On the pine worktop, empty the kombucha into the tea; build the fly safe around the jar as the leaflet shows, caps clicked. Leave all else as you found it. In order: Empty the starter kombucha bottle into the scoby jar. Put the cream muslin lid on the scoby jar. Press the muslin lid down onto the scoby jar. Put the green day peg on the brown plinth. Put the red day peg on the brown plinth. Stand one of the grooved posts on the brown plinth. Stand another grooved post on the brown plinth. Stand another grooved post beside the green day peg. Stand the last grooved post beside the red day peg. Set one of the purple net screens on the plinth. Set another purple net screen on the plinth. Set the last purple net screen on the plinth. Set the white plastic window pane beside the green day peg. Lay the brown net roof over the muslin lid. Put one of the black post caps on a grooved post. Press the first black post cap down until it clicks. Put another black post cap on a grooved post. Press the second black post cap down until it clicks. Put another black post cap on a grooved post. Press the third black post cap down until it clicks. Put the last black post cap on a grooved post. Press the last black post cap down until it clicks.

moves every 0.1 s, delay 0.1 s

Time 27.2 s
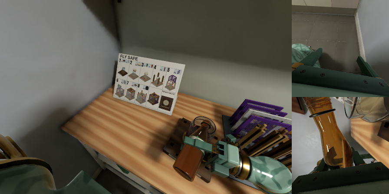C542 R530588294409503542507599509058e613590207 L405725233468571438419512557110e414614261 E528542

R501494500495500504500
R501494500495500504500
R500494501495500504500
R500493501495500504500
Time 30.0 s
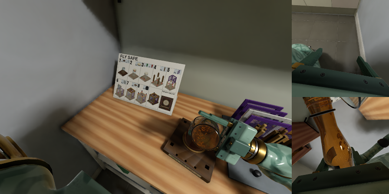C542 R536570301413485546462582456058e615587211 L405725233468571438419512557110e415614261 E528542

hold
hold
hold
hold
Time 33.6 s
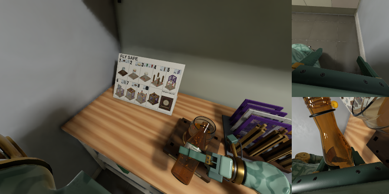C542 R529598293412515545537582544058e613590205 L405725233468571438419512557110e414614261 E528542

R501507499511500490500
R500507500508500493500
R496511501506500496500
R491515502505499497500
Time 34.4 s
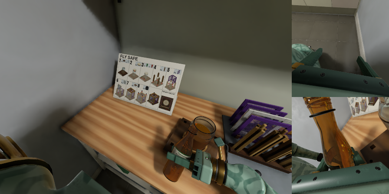C542 R518607297413518547548558566058e607596212 L405725233468571438419512557110e414614261 E528542

R455492516515495491500
R454488516515495490500
R453488517515495490500
R453490517515495490500
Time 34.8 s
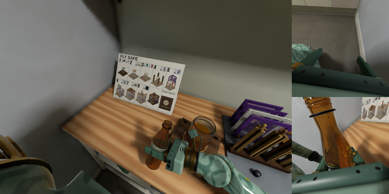C542 R498604304413520545549535580058e599598229 L405725233468571438419512557110e415614261 E528542

R454494516515494490500
R457499515514494490500
R462506512513495490500
R468511509511496491500
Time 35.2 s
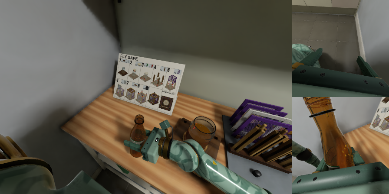C542 R480604310412524542545511589058e586598244 L405725233468571438419512557110e415614261 E528542

R478515506508497494500
R487516504505498496500
R495515502
R499512500
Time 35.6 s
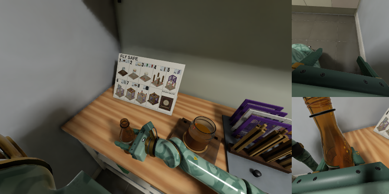C542 R473610312413527541543500591058e580599247 L405725233468571438419512557110e415614261 E528542

R501509499
R501507500
hold
R500501500
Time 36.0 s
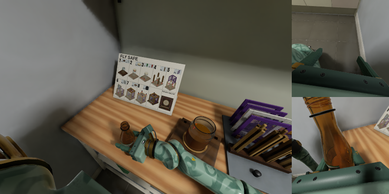C542 R473614313413527541543501590058e580599247 L405725233468571438419512557110e415614261 E528542

hold
hold
R500499499500500500537
R500499500
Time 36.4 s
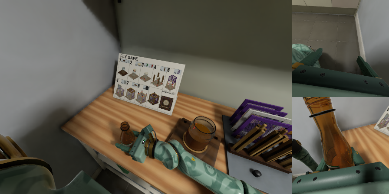C542 R473614312413527541543501590059e580599247 L405725233468571438419512557110e415614261 E528542

hold
hold
hold
hold
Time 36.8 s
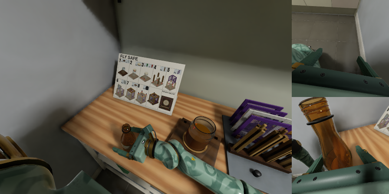C542 R473613313413527541543501590095e580599247 L405725233468571438419512557110e415614261 E528542

hold
hold
hold
hold
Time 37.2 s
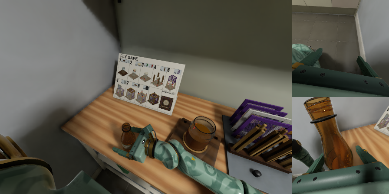C542 R473613313413527541543501590095e580599247 L405725233468571438419512557110e415614261 E528542

hold
hold
hold
hold
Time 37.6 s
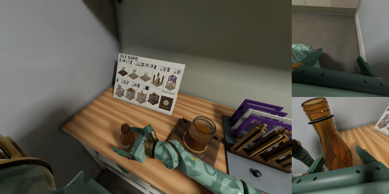C542 R473613313413527541543501590095e580599247 L405725233468571438419512557110e415614261 E528542

hold
hold
hold
hold
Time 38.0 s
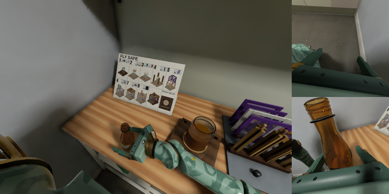C542 R473613313413527541543501590095e580599247 L405725233468571438419512557110e415614261 E528542

hold
hold
hold
hold
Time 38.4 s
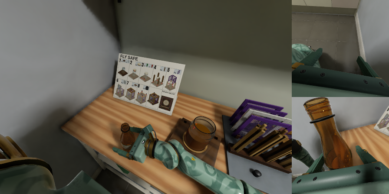C542 R473613313413527541543501590095e580599247 L405725233468571438419512557110e415614261 E528542

hold
hold
hold
hold
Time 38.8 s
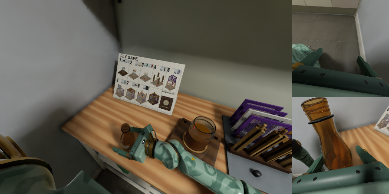C542 R473613313413527541543501590095e580599247 L405725233468571438419512557110e415614261 E528542

hold
E498500
E481501
E452502
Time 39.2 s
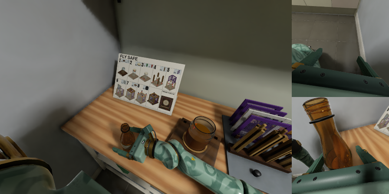C542 R472613312412527540541501591095e579599248 L405725231469571437418512555110e414614260 E527542

E417503
E388505
E369505
E364506
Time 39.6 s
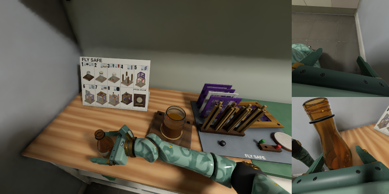C543 R442613295404527502502501600095e566599279 L412725194496571430402512518110e410614224 E504543

E373505
E396504
E431503
hold
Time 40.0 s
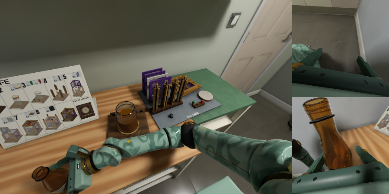C544 R419613262414527457456501590095e537598305 L439725159529571436405512471110e423614184 E476544

hold
hold
hold
hold
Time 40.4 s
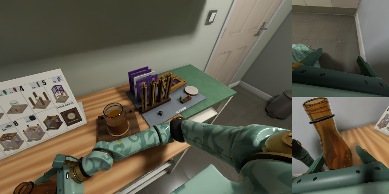C544 R418613258416527453451501587095e533598307 L443725156532571437407512467110e425613180 E473544

hold
R505499503
R510497506
R519494511
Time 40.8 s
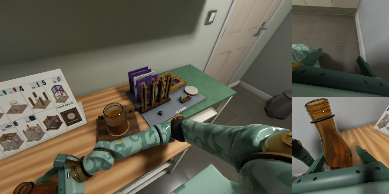C544 R419613259416527453451501587095e534598307 L443725156532571438407512467110e426613180 E473544

R525491514
R526491514
R524492513e523490515
R523496513
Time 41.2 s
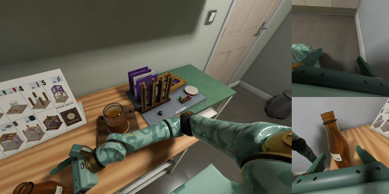C544 R430609265416527453451500587095e545595313 L443725156532571438407512466110e425613180 E473544

R523500514500500500515
R530505518
R538509522
R544511526
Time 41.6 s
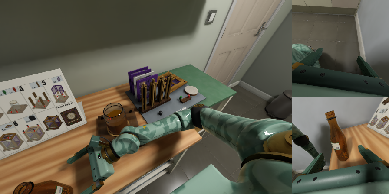C544 R441610271416527453451500587110e554592317 L443724156532571438407512467110e425613180 E473544

R545512528499500499500
R545511530498501496500
R545508531497502493500
R544505534496503490500
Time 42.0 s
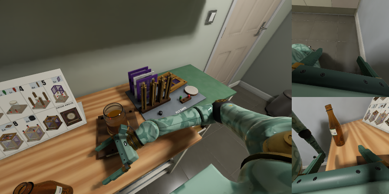C544 R462615285416531454453505588110e579584317 L443724156532571438407512467110e425613180 E473544

R543503535494504487500
R543501537494506485500
R542499538494507484500
R540498537493508484500
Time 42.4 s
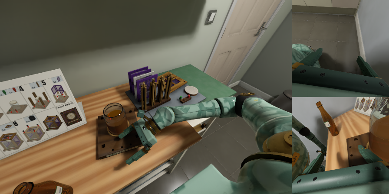C544 R480615300420543458463521591110e594573316 L443724156532571437407512467110e425613180 E473544

R539498536493509483500
R537497535494509483500
R535497534495510484500
R534497534495510484500
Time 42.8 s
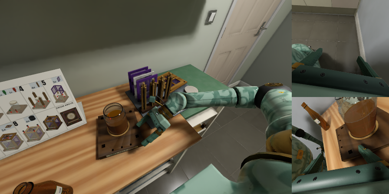C544 R495614313426556463480534592110e601564315 L443724156532571437407512467110e425613180 E473544

R533496533495511485500
R533495533495512485500
R532495532496512485500
R532495532497512485500
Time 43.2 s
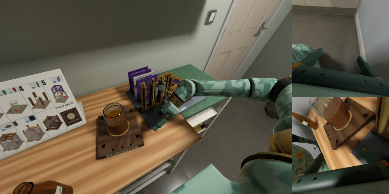C544 R509613327434569470504543590110e607556312 L443724156532571438407512467110e425613180 E473544

R532495532497513486500
R532496532497514486500
R531496532498514487500
R531496532498514487500
